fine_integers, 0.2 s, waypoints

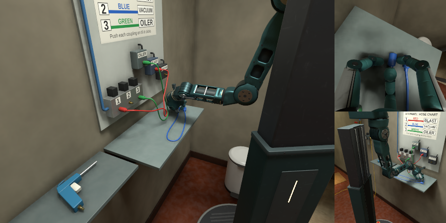R 404 317 9, 53 -17 -83, -50 -85 -15, 32, tips 0 -25 147, 22 13 153, 18 -11 99. Base. Camera -584 418 502, 89 -3 -45, -5 -100 -2
40360,31725,891,28754,-8430,9080,3170,0,-2539,14726,2234,1290,15257,1841,-1063,9920,0,0,0

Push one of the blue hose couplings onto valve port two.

40368,31717,877,28761,-8432,9072,3207,0,-2528,14723,2221,1298,15261,1850,-1026,9920,-16,0,-3
